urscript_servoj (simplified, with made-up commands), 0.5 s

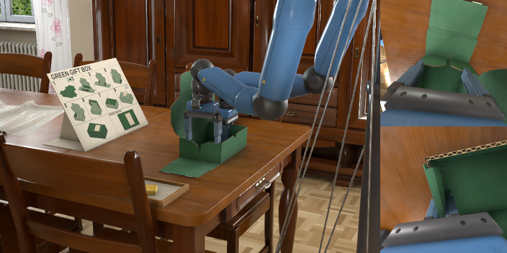R joints -10 12 80 0 -92 2, 502 -143 15, 1 0 -100, -13 99 0, 14. L joints -20 9 96 0 -106 -62, 459 76 83, -1 0 -100, 99 14 -1, 93. Torso joints 706. Base. Camera -588 1659 636, 55 -79 -26, -82 -57 0
right: servoj([-0.1707, 0.2096, 1.3950, -0.0018, -1.6011, 0.0366])
right: rq_move(218)
left: servoj([-0.3442, 0.1567, 1.6792, 0.0082, -1.8497, -1.0860])
left: rq_move(2)
set_torso([0.706])
set_base([0.000, 0.000, 0.0000])

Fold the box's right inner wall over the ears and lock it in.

right: servoj([-0.1717, 0.2140, 1.3721, 0.0021, -1.5898, 0.0376])
right: rq_move(230)
left: servoj([-0.3019, 0.1204, 1.7996, -0.0062, -1.8903, -0.9518])
left: rq_move(1)
set_torso([0.705])
set_base([0.000, 0.000, 0.0004])
